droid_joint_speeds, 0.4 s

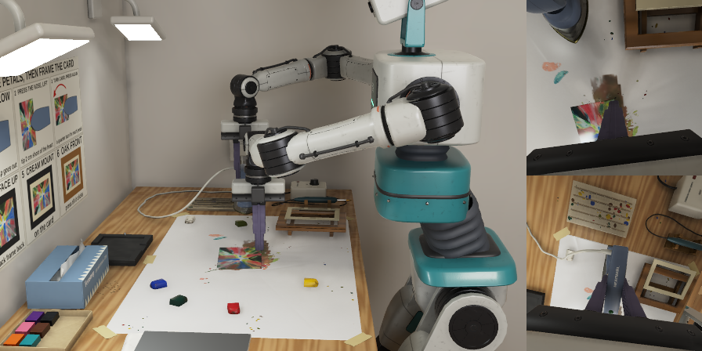R joints 99 59 -106 98 93 -81 -59, 471 -328 125, 0 0 -100, -99 -13 0, 29. L joints 71 -11 -93 66 -107 84 -8, 412 -123 12, -1 0 -100, -100 -6 1, 0. Torso joints 334. Base. Camera 231 1567 617, 10 -97 -24, -100 -10 -1

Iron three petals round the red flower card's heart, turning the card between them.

[-0.01, -0.03, 0.01, 0.02, -0.01, 0.01, 0.05, 1.00, 0.09, 0.05, 0.06, 0.11, 0.05, 0.08, 0.08, 1.00, 0.000, 0.000, 0.000, 0.000]
